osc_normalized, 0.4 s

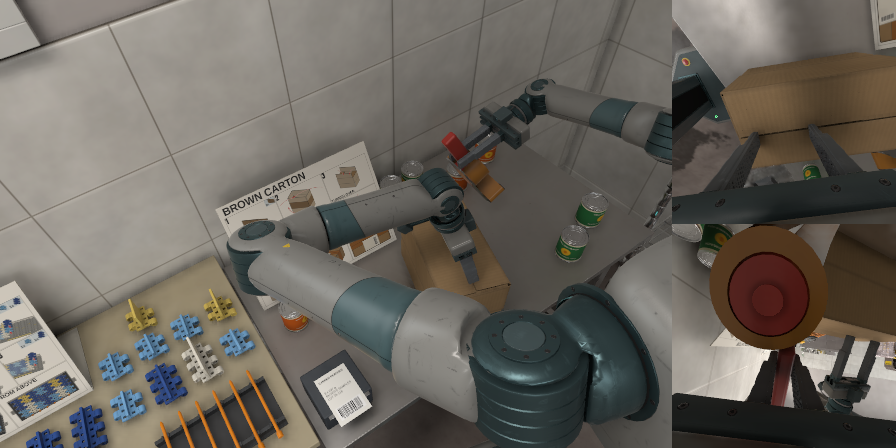R 716 -47 263, -19 94 -29, -98 -20 -1, 22. L 473 53 194, -2 -29 -96, 100 -7 0, 80. Base. Camera -62 427 1077, 64 -12 -76, -30 -95 -10

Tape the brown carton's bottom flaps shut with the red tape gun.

[0.150, 0.292, 0.384, 0.446, 0.037, -0.220, 1.00, 0.000, 0.000, 0.000, 0.000, 0.000, 0.000, -0.25, 0.000, 0.000, 0.000]
